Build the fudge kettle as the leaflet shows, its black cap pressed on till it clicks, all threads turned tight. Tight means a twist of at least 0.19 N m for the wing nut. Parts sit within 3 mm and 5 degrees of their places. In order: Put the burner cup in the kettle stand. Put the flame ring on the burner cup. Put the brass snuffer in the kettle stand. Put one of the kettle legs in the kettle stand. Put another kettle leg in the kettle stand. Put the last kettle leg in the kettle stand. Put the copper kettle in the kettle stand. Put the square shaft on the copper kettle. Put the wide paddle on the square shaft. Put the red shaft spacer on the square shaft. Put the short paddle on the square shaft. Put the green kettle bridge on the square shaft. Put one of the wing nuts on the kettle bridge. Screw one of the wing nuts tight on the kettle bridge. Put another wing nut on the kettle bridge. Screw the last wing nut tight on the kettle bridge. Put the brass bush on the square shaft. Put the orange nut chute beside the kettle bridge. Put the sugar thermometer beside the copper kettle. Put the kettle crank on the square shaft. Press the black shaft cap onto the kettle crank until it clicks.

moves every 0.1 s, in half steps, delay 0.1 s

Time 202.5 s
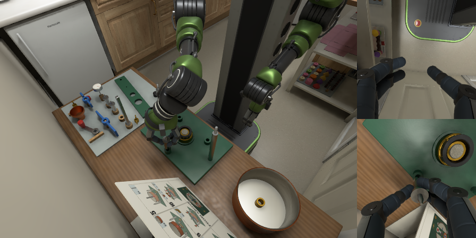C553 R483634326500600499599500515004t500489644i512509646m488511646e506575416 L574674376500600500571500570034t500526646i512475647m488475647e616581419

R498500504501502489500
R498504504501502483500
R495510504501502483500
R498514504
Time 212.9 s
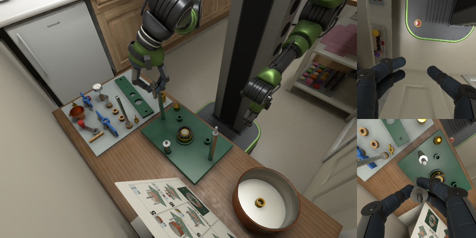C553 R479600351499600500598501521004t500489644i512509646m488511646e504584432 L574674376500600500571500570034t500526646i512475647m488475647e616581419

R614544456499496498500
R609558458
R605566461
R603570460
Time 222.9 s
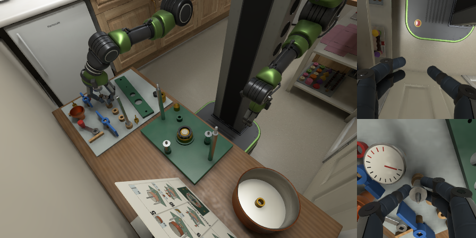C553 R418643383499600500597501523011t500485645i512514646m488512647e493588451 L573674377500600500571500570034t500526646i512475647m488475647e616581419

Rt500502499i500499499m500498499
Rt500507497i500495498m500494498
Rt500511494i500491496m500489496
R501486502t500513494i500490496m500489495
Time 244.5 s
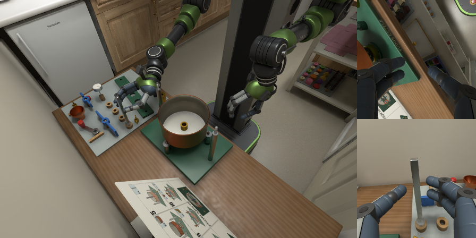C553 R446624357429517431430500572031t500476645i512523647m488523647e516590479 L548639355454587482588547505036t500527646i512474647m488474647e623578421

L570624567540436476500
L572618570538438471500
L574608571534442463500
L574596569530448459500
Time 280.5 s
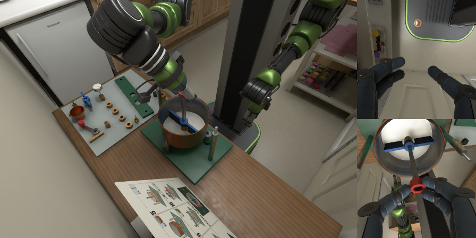C553 R498591339526588541430488570017t500482646i512517646m488516646e493568408 L573675376500600500572500570036t500527646i512474647m488474647e616581418

R500512503
R500540503502500499500
R500570503500500497500
R498590501500500497500
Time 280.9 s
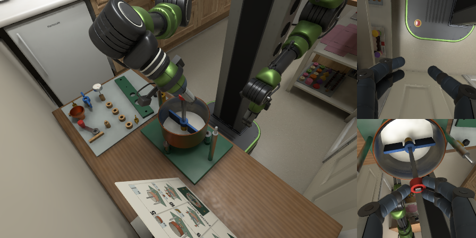C553 R498595339526587541430488570017t500482646i512518647m488516646e493568408 L573675376500600500572500570036t500527646i512474647m488474647e616581418

R498600501500500497500
R498604501
R500596503
R501578502499500498500
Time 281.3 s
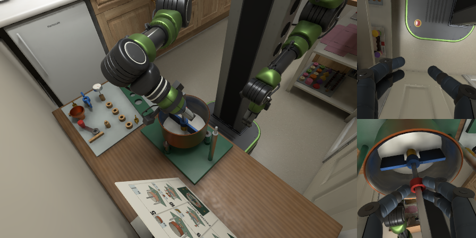C553 R498612339528586542429489570018t500482646i512518647m488516646e493570410 L573675376500600500572500570036t500527646i512474647m488474647e616581418

R501554502
hold
R500510503
hold
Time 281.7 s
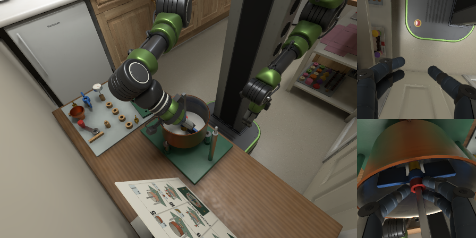C553 R498621339528586542429489570018t500482646i512518647m488516646e493570411 L573675376500600500572500570036t500527646i512474647m488474647e616581418

hold
hold
Rt500501500i500499500
Rt500501500i500500501
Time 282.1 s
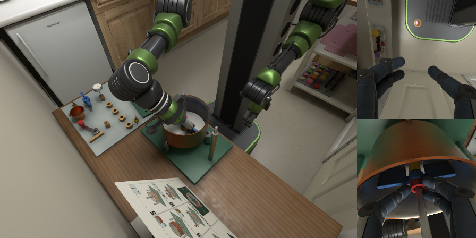C553 R498621339528586542429489570018t500482646i512518647m488516646e493570411 L573675376500600500572500570036t500527646i512474647m488474647e616581418

Rt500498500i500502500m500502500
Rt500497500i500503500m500503500
Rt500495500i500504499m500505500
Rt500495499
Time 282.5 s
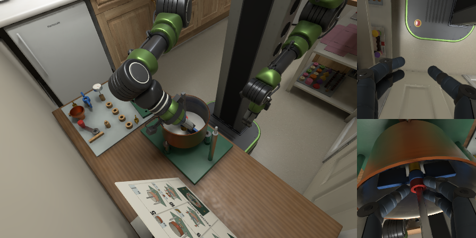C553 R498621339528586542429489570022t500480646i512520647m488518646e493570411 L573675376500600500572500570036t500527646i512474647m488474647e616581418

Rt500497500m500504501
hold
R500482503
R500452503m500501500
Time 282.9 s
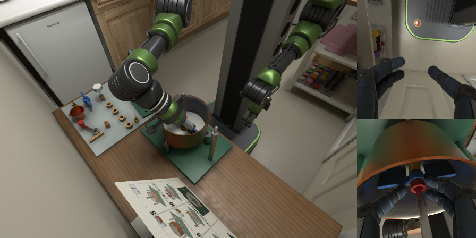C553 R498621339528586542429489570029t500476646i512522647m488522647e493570411 L573675376500600500572500570036t500527646i512474647m488474647e616581418

R501422502
R501400502
R500390503
R500384503
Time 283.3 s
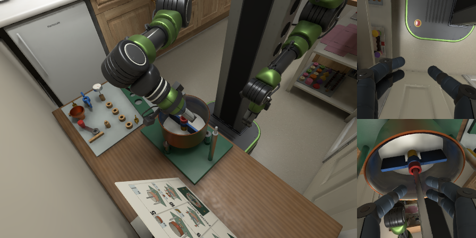C553 R498608339528587541429490570029t500476646i512522647m488523647e493570411 L573675376500600500572500570036t500527646i512474647m488474647e616581418

R489392509500504500500
R473404518498512501500
R442434531497524503500
R411472546494536505500
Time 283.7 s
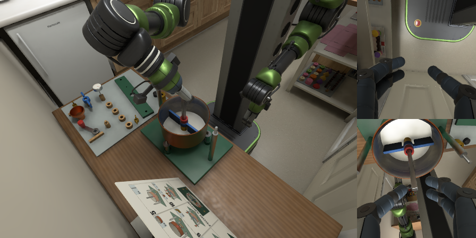C553 R495590340529587539432490573029t500476646i512522647m488523647e491568409 L573675376500600500572500570036t500527646i512474647m488474647e616581418

R389506557494546505500
R378524564492550506500
R377530565492552506500
R378532566492552509500
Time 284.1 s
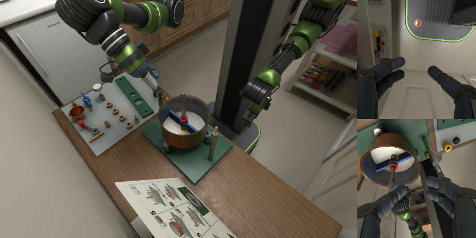C553 R477591349535590527454491589029t500476646i512522647m488523647e485573418 L573675376500600500572500570036t500527646i512474647m488474647e616581418

R380534565493554511500
R380536562495554512500
R380538562496552511500
R381542561496552511500
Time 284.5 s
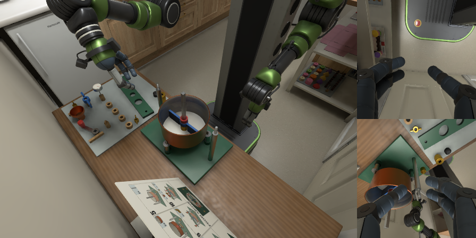C553 R456597359536592512485494599029t500476646i512522647m488523647e482579431 L573675376500600500572500570036t500527646i512474647m488474647e616581418

R381544561496552511500
R384548561498552513500
R386550560498550513500
R387554559500548513500
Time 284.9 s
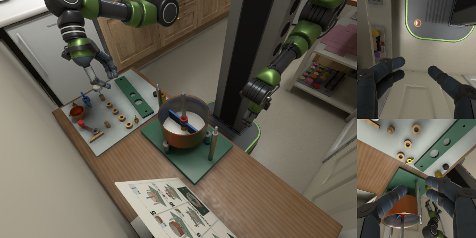C553 R436605369533595499516495599029t500476646i512522647m488523647e480582440 L573675376500600500572500570036t500527646i512474647m488474647e616581418

R389556557500548513500
R389560557502546512500
R390562556502546512500
R390562556503546513500
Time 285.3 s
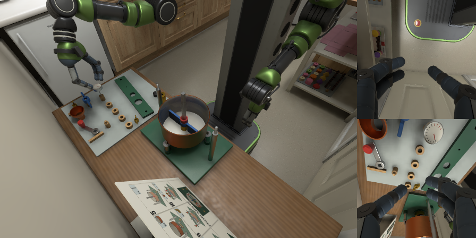C553 R416615379525596491543497590029t500476646i512522647m488523647e478583446 L573675376500600500572500570036t500527646i512474647m488474647e616581418

R392562555503544513500
R392564555505544512500
R407566548503538510500
R430568535502528509500
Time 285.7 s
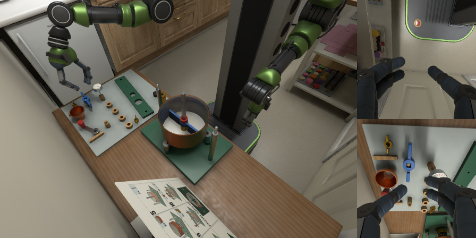C553 R397626388517598488566498575029t500476646i512522647m488523647e475583449 L573675376500600500572500570036t500527646i512474647m488474647e616581418

R457556521502516506500
R481534508
hold
R503502500
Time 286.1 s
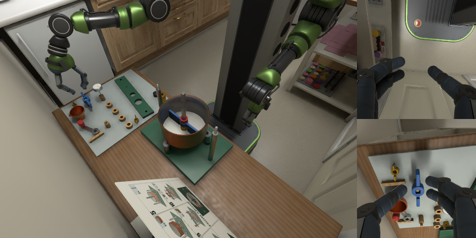C553 R389635392513598487573499569029t500476646i512522647m488523647e472582450 L573675376500600500572500570036t500527646i512474647m488474647e616581418

hold
hold
hold
hold
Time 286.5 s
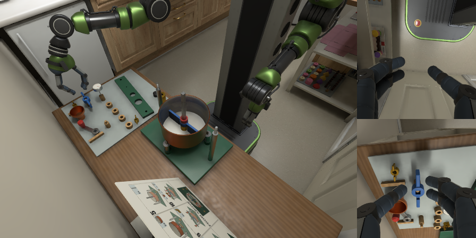C553 R389635392512598488573500569029t500476646i512522647m488523647e472582450 L573675376500600500572500570036t500527646i512474647m488474647e616581418

hold
R502498499
hold
hold
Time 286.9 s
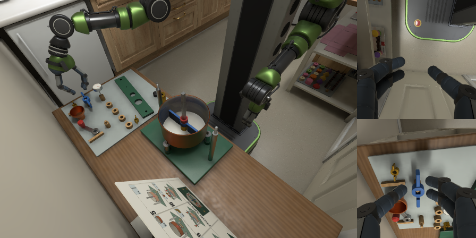C553 R389635392512598488573500569029t500476646i512522647m488523647e472582450 L573675376500600500572500570036t500527646i512474647m488474647e616581418

R503498500
hold
hold
R507518502498508501500
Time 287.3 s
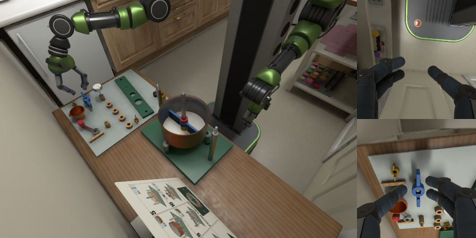C553 R389635391512598488573500569029t500476646i512522647m488523647e472582449 L573675376500600500572500570036t500527646i512474647m488474647e616581418

R508538504498514501500
R508548504498514501500
R504542502
R503528500
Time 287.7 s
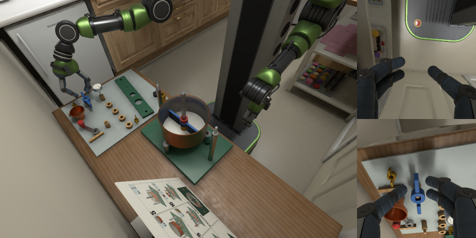C553 R390641392511598486577500564029t500476646i512522647m488523647e474583450 L573675376500600500572500570036t500527646i512474647m488474647e616581418

hold
hold
hold
hold
